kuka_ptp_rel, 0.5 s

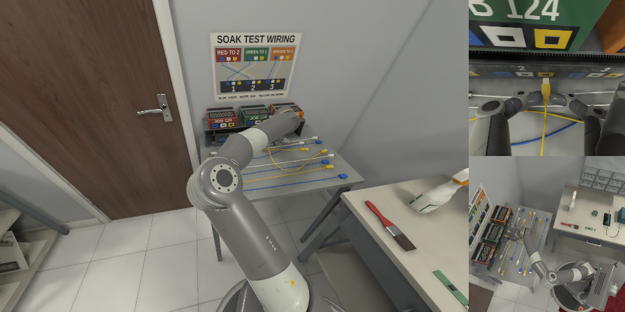R joints -69 55 -87 96 70 69 10, 760 232 48, 59 23 -77, 42 -91 4, 9, tips 0 -19 158, 30 127 155, 0 14 159, -30 123 158. Torso joints 500. Base. Head 17 41. Camera 37 207 559, 71 20 -67, 28 -96 1

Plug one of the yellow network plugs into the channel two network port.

PTP_REL {A1 1.70, A2 0.83, A3 0.89, A4 -2.78, A5 -0.12, A6 0.19, A7 1.49}
GRIP(0.0)
